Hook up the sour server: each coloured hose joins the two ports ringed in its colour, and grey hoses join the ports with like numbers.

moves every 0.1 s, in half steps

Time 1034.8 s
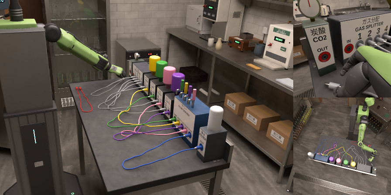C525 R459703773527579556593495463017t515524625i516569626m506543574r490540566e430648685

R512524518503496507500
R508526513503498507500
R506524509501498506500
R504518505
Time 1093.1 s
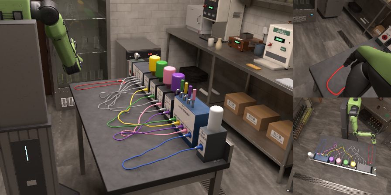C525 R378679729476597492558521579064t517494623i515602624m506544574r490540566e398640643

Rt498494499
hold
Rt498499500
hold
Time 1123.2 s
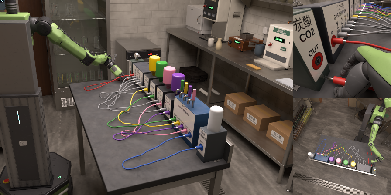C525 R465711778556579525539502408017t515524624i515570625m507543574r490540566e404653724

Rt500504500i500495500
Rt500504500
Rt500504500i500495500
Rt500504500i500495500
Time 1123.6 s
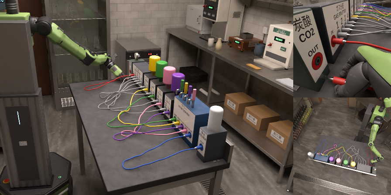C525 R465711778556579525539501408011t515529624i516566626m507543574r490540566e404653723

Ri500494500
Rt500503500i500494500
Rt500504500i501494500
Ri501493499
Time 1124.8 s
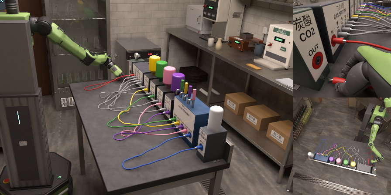C525 R465711778556579526539502408003t516533624i516558625m507544568r490540560e404653724

R498498499m500500497
R494480498498500496500m500500497r500501498
R489456498496500492500t501512496i501488495m500500497r500501498
R486434496496498488500t501507498i500492498m500501498
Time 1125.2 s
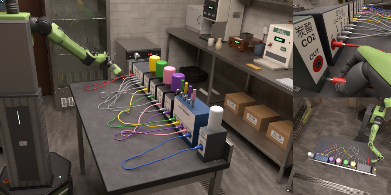C525 R464706778558578524540499408003t516533624i517558625m507544564r490541557e405652722

R484422494497494483500r500501499
R482420495498490482500t501509497i501491497m500501499
R481422497498484482500t501510497i502488496r499502499
R481436500498482484500t501512496i502487495
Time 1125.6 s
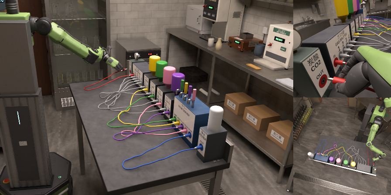C525 R460689777565570528546492412004t516533624i516559626m507545563r490542556e412646715

R483452501501484488500t501515495i502485494
R490474501t501513496i502487495
R497492501499498497500t500508498i501493498
hold
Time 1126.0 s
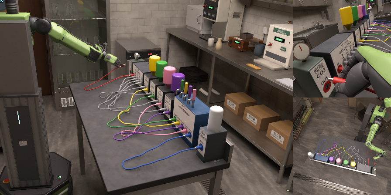C525 R458682777567566533552489415004t516533624i516558625m507545563r489543555e415643712

R500500500500500500500t501508498
Ri501492497
hold
R503508499498502503500
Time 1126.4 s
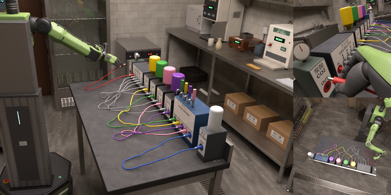C525 R458682777567566533552489415004t516533624i516559625m507545563r489543555e415643712

R510518499493508507500
R519526500488514514500
R522532503488518518500
R518534505490520519500
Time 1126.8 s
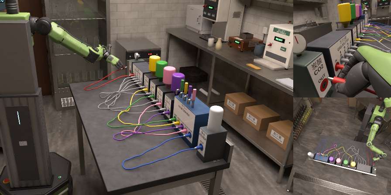C525 R461688777563575521545487412004t516533624i516559625m507545563r489543555e411646718

R511530505492518519500
R506524506493514517500t501511497i502489497
R501520506496512514500t500509498i501491498
R499512502497508508500
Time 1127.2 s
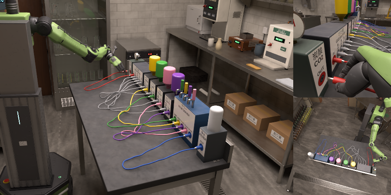C525 R463694778555583510536488407004t516533624i516559626m507545563r489543555e407648727

R497506501i501491497
R500500500500500500500
hold
R500498500500500500500
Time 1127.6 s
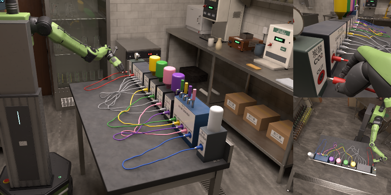C525 R463695778553584509535488407004t515533624i516559626m507545563r489543555e406648728

hold
hold
R497500501
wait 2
R502498501
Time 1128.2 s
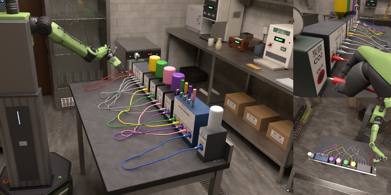C525 R463695778553584509535488407004t515533624i516559626m507545563r489543555e406648728

R509498504502500501500
R517498507
R517498504502500501500
R514498504
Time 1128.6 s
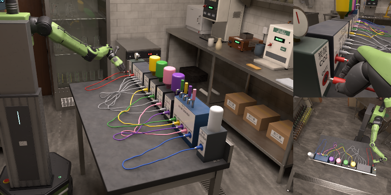C525 R466695779553584510535490407004t515533624i516559626m507545563r489543555e406647730

R511500505502500501500
R511500505503500499500
hold
hold
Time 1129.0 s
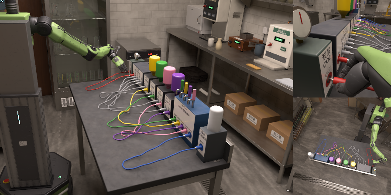C525 R467695779553584511535491407004t514533624i516559626m507545563r489543555e406646731

R501498503500500500500t503510496i502489496
Rt502508497i501491497
R502500501t503510497i502489496
Rt502512496i502487495
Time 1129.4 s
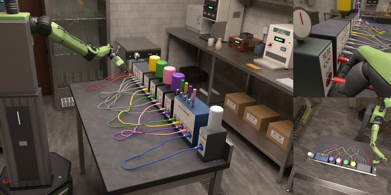C525 R467695780552584511535491407004t515533624i516559626m507545563r489543555e406646731

R503500502t503519493i504481492
R505500503502500501500t503524491i504476490
R508502506t504526489i504474488
R510502507504500501500t504525490i503473487
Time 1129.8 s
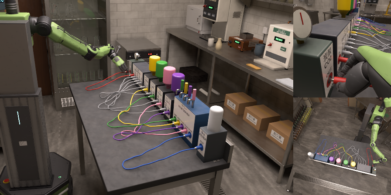C525 R468695780552585512534492406002t514536623i517559626m507545563r489543555e406646732

R511502509
R512502508t507524490
R513504506502500501500
R510502507
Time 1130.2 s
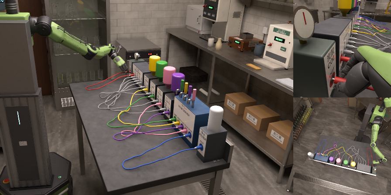C525 R469695781552585513534494406002t514535623i516559625m507545563r489543555e406645733

R510500507503498499500
hold
hold
R507504504t505518493i504479491
R503504502500500500500t502506498i501493498
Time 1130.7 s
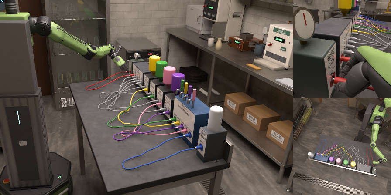C525 R469695781552584514534494406002t514535623i516559626m507545563r489543555e406645733

R501502503t500499500i500501500
R497502501498496499500t500498500i500502500
R487502494492486497500t500497500i500502500
R476502489486476496500t500495500i500503499
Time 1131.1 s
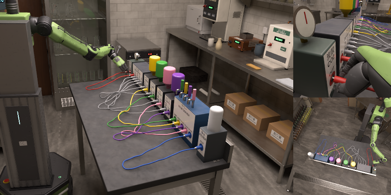C525 R468695781552584514538491408006t514533623i515563626m507545563r489543555e407646730

R474502488485470497500t500495500i499504499m500499505r500498504
R481502490485472497500t501497501i500503500m500499504r501497506
R489502495491484499500i500501500m500499507r501498507
R496502499t501499501r500499506
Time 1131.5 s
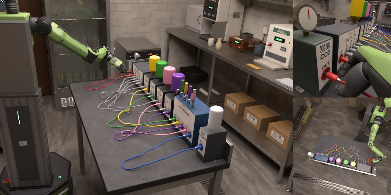C525 R464696779551585515554482418012t514528624i515567625m507544567r490541561e409648722

Rm499501504r500500504
Rm499501503
Rt500504500i500497500m500500504r500500502
Rt500505500i500496500
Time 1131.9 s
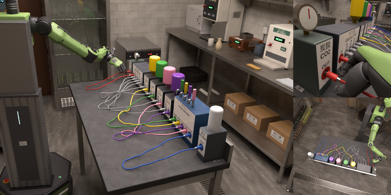C525 R464696779551585515554482418011t515529624i515566625m506544573r490541565e409648722

Rt500505500i500496500
R500500500t500504500i500496500
Rt500504500i500496500
Rt500504500i500496500
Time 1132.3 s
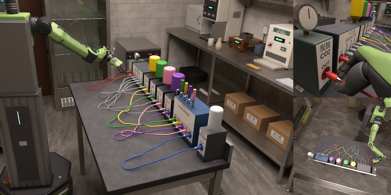C525 R464696779551585515554482418003t515534624i515561625m507544574r490540566e409648722

Rt500504500i501495500
Rt500505500i501495500
Rt500505500i500499500
Rt501508498i501492498m500500499r500500499
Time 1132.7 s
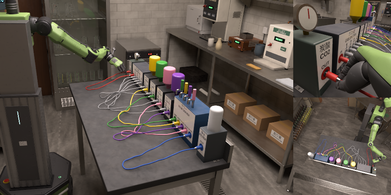C525 R464696778551585515554482418000t515538625i516558626m507544574r490540566e409648722

Rt502520492i503479492m500500497r500500497
Rt504530486i506468485
Rt505531484i507467483m500500497r500500497
R502500501m500500497r500500497
